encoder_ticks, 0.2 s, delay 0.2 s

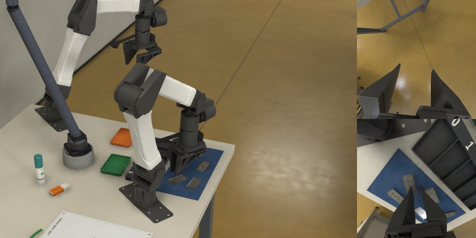R joints 13 -13 138 57 88 13, 201 -252 30, -2 3 -100, 0 100 3, 20. L joints 1 25 73 82 92 -1, 397 298 125, -1 3 -100, 3 100 3, 75. Camera -716 -1472 1087, 52 69 -50, 80 -59 3
2193,1897,3614,2691,3049,2192,20,2063,2332,2880,2984,3091,2042,75

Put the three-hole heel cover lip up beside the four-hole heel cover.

2204,1919,3434,2833,3058,2204,75,2063,2332,2880,2984,3091,2042,75
